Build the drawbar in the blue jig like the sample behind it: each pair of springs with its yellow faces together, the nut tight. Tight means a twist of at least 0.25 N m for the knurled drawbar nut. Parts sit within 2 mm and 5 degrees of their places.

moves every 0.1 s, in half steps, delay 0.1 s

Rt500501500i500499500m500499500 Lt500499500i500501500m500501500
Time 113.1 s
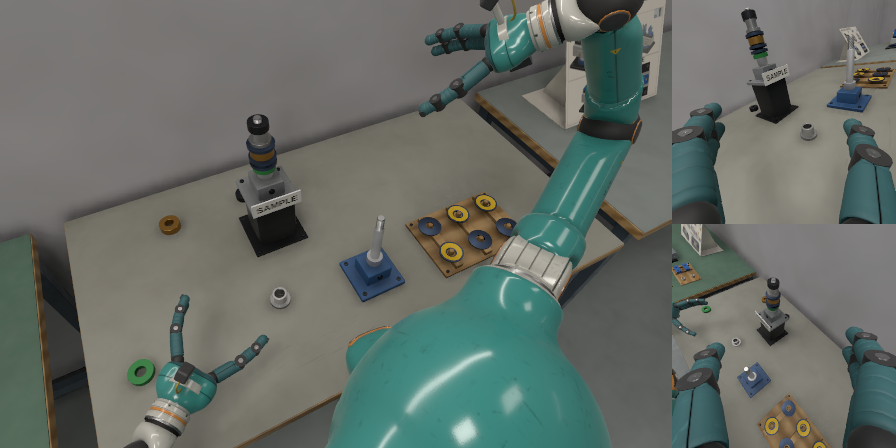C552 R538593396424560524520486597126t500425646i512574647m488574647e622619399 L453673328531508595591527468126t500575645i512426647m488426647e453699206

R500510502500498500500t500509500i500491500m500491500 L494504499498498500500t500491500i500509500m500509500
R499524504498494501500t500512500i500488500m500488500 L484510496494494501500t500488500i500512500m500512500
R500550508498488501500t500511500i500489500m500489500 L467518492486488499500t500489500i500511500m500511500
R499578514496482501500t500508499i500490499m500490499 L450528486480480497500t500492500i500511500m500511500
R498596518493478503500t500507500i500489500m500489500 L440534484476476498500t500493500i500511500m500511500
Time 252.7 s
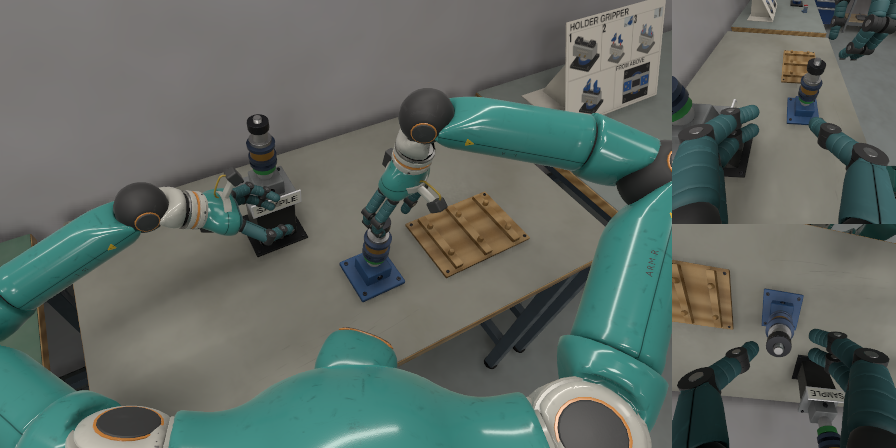C552 R526646369495600508424501435053t500464645i512534647m488534646e600594342 L475650370574554540548500412054t500536646i512466646m488465647e376640302

R487512528494470492500
R489518522493476494500
R495532513497486497500
R499544506
R500540502
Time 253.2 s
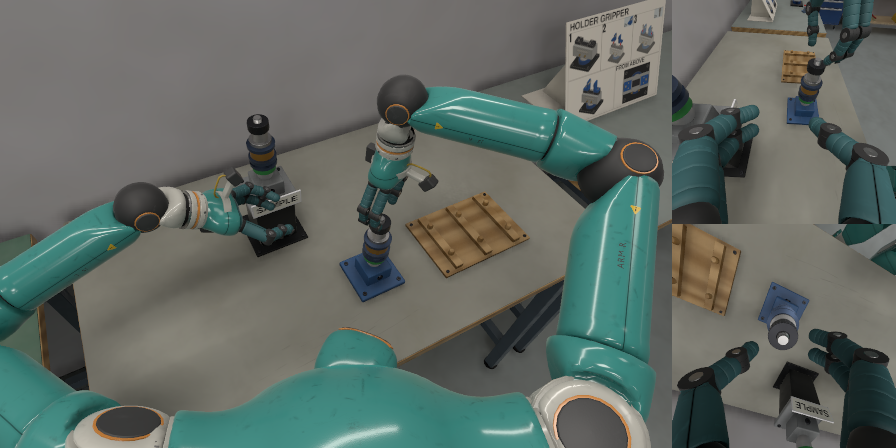C552 R524651376500600500442500418053t500464645i512534647m488534646e593598347 L475650370574554540548500412054t500536646i512466646m488465647e376640302

R500530500500500500500
R500516500
hold
R500500500
Rt500504500i500496500m500496500
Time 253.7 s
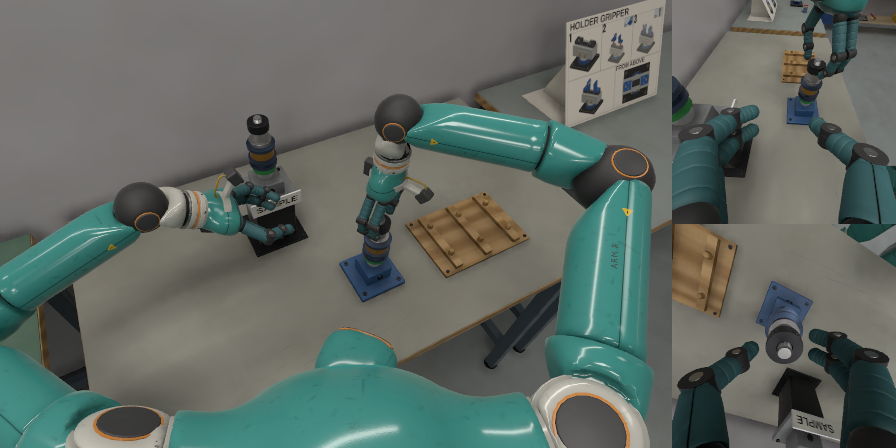C552 R524658376500600500443500418053t500464645i512534647m488534646e593601348 L475650370574554540548500412054t500536646i512466646m488465647e376640302

Rt500512500i500488500m500489500
Ri500488500m500488500
Rt500511500i500488500m500489500
Rt500501500i500499500m500499500
Rt500511496i500492497m500494498
Rt500521491i500485494m500486495
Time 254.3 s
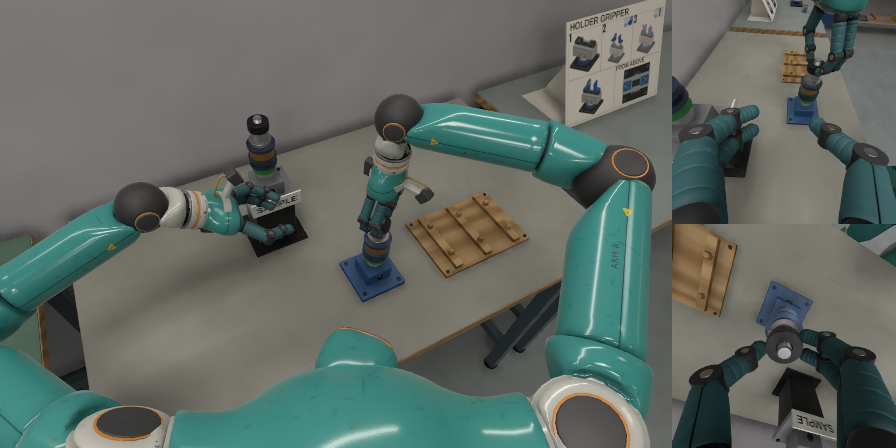C552 R524658376500600500443500418035t500473646i512525647m488525647e593601348 L475650370574554540548500412054t500536646i512466646m488465647e376640302

Rt500526488i500480492m500482493
R500500500500504500500t500525490i500481493
R500498498500528500500t500526490i500479493m500480494
R500498498500552498500
R500498498500562498500
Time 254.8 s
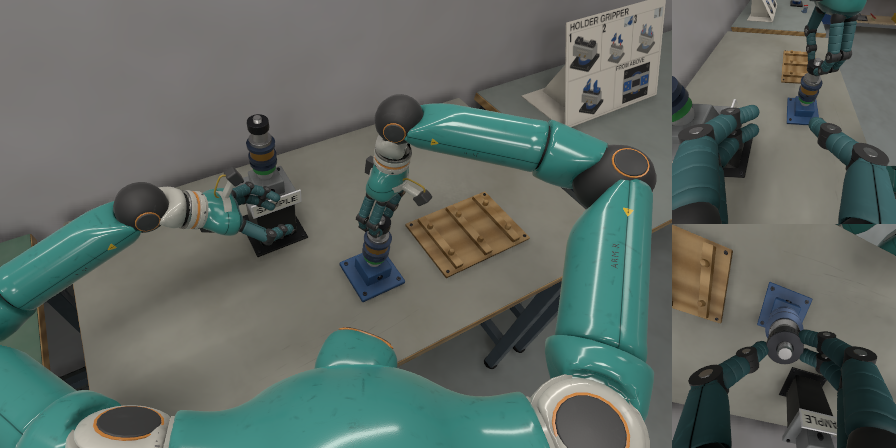C552 R524658376500600500432500427031t500475644i512523646m488524646e593601348 L475650370574554540548500412054t500536646i512466646m488465647e376640302

R498498501500566500500t500526489m500479493
R495500505502568500500
R494500507502564500500i500485494m500477492
R493498511502540500500
R494498515502516500500i500490496m500475491
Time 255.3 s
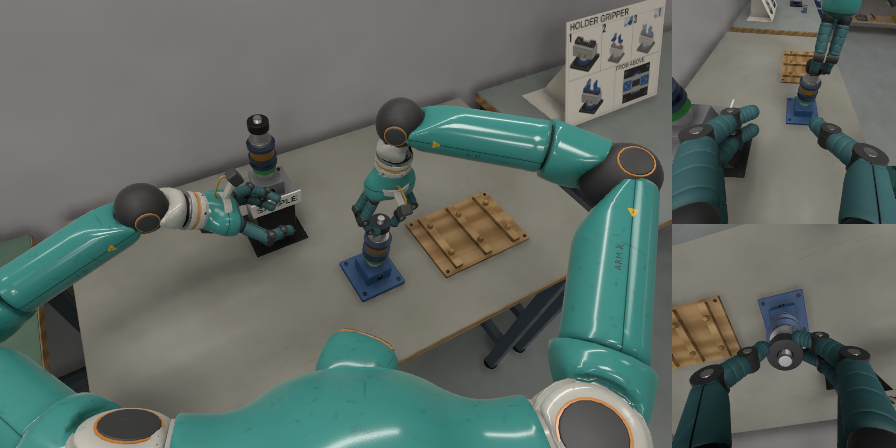C552 R524658374501600499404500474027t500477644i512516645m488526646e593599348 L475650370574554541548501412054t500536646i512466646m488465647e376640302

hold
Ri500488495m500478493
Rt500519493i500491496m500483495
Rt500507498i500497499m500494499
Rt500499500i500501500m500501500
Rt500498500i500502500m500502500
Rt500497500i500503500m500503500
Rt500497500i500502499m500504500
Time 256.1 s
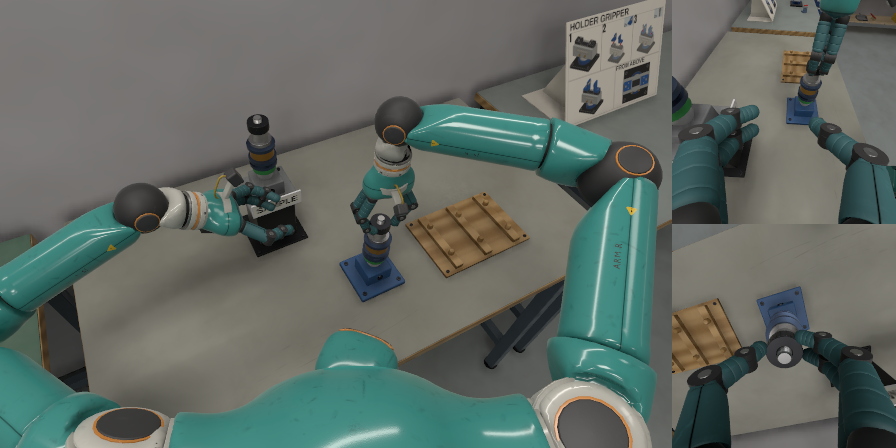C552 R524658375500600499403500476034t500473645i512520646m488527647e593599348 L475650370574554540548500412054t500536646i512466646m488465647e376640302

Rt500491500i500513500m500508500
Rt500489500i500515500m500506500
Rt500493500i500516500
Rt500498501i500506501
R500496500i500500501
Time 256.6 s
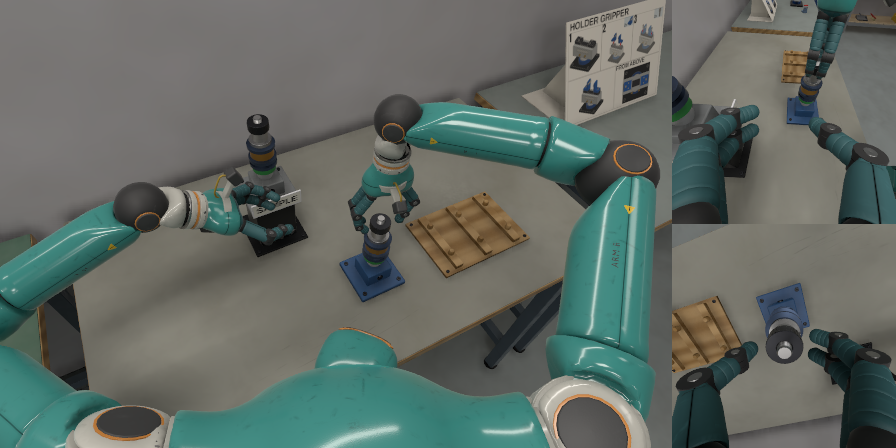C552 R524658376500600500403500477056t500463645i512537646m488534647e592599348 L475650370574554540548500412054t500536646i512466646m488465647e376640302

R500484500
R501468496i500498500
R509452481507500504500
R516442461515500508500e541460467
R527454439522500509500
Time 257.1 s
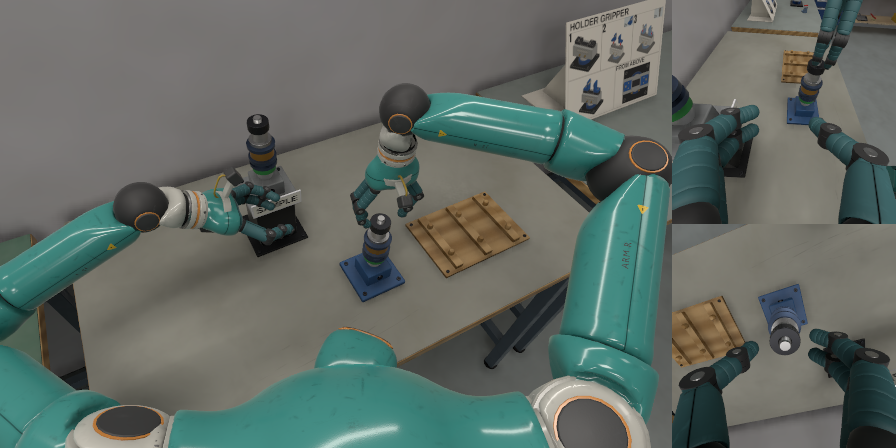C552 R525650374498600504403499477054t500464646i512535647m488535647e594595346 L475650370574554540548500412054t500536646i512466646m488465647e376640302

R533474423526500510500
R527490437520500509500
R517494461513500507500
R506498483
R501500496500500500500
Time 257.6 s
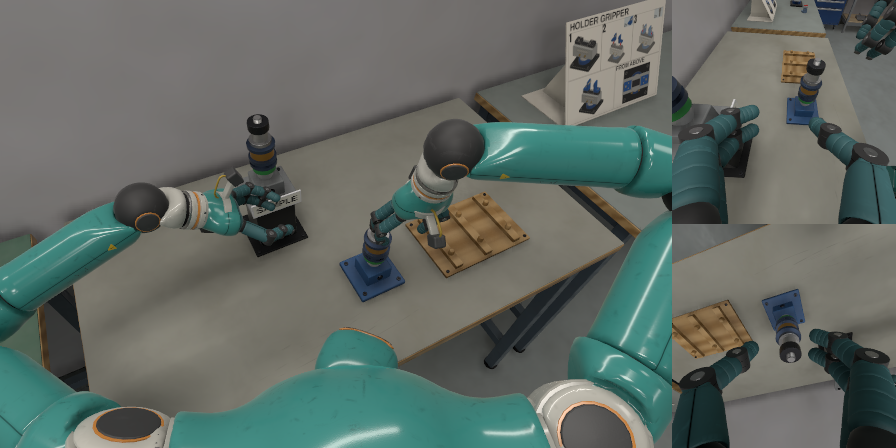C552 R531644359491597522403496477054t500464646i512535647m488535647e610589334 L475650370574554540548500412054t500536646i512466646m488465647e376640302

hold
R500500500
hold
hold
hold
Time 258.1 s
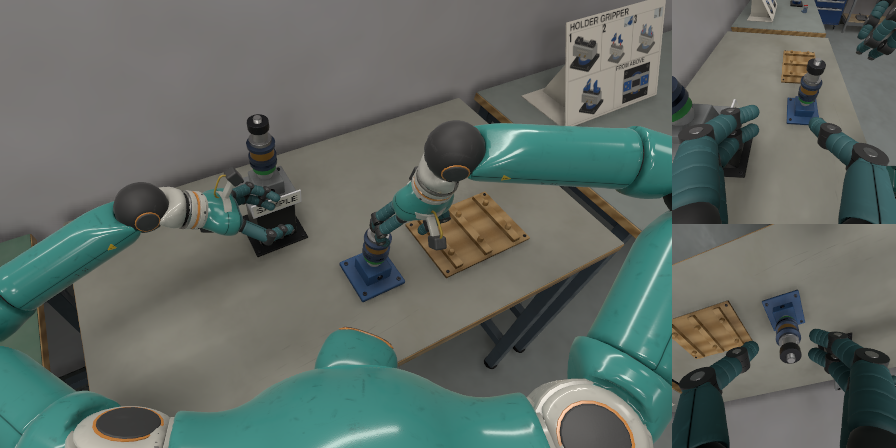C552 R531644359491597522403496477054t500464646i512535647m488535647e610589334 L475650370574554540548500412054t500536646i512466646m488465647e376640302

hold
hold
hold
hold
hold
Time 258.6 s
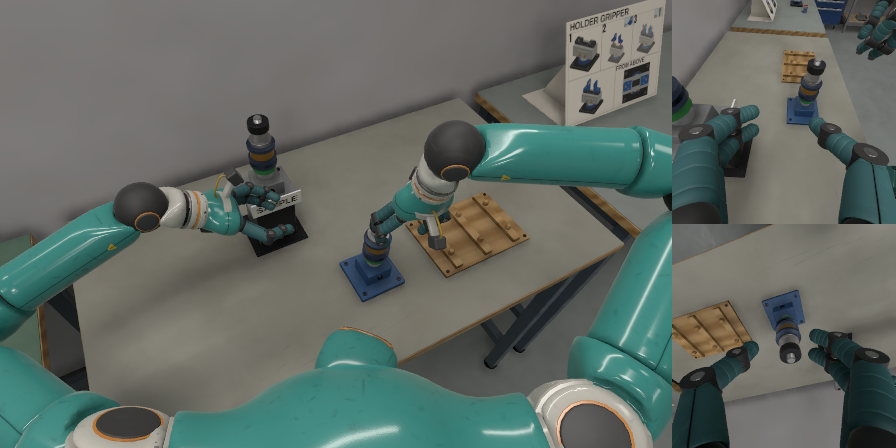C552 R531644359491597522403496477054t500464646i512535647m488535647e610589334 L475650370574554540548500412054t500536646i512466646m488465647e376640302

done
